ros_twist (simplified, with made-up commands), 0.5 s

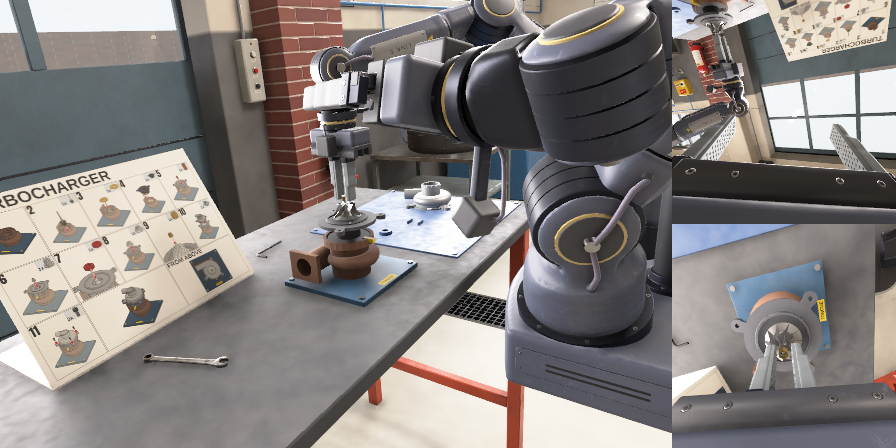R 480 98 165, 0 0 -100, -99 13 0, 17. L 213 386 351, 94 -34 -7, 35 90 27, 110. Base. Camera -55 775 394, 61 -73 -32, -78 -61 -10

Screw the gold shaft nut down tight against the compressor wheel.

right_twist: {linear: {x: 0.000, y: -0.001, z: -0.002}, angular: {x: 0.00, y: 0.00, z: 1.28}}
right_gripper: {position: 0.017}
left_twist: {linear: {x: 0.000, y: 0.000, z: 0.000}, angular: {x: 0.00, y: 0.00, z: 0.00}}
left_gripper: {position: 0.110}
cmd_vel: {linear: {x: 0.000, y: 0.000}, angular: {z: 0.000}}
